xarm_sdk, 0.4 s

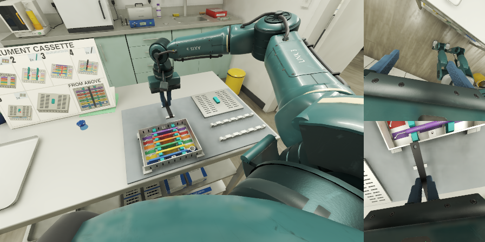R 518 -268 84, 0 0 -100, 28 96 0, 13. L 289 404 329, 0 0 -100, 0 -100 0, 110. Base. Head -35 46. Camera 95 -47 464, 57 -40 -72, -58 -81 0
right.set_servo_cartesian([517.9, -268.0, 84.3, 179.8, 0.2, 163.8])
right.set_gripper_position(98)
left.set_servo_cartesian([288.7, 404.3, 328.7, 180.0, 0.0, 0.0])
left.set_gripper_position(850)
base.move(0.0, 0.0, 0.0)
head.move(-35.5, 45.9)

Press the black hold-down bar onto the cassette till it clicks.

right.set_servo_cartesian([436.3, -220.8, 88.8, 180.0, 1.1, 163.4])
right.set_gripper_position(0)
left.set_servo_cartesian([288.5, 404.3, 328.8, 180.0, -0.1, 0.0])
base.move(-0.1, -0.1, 0.0)
head.move(-35.4, 45.9)
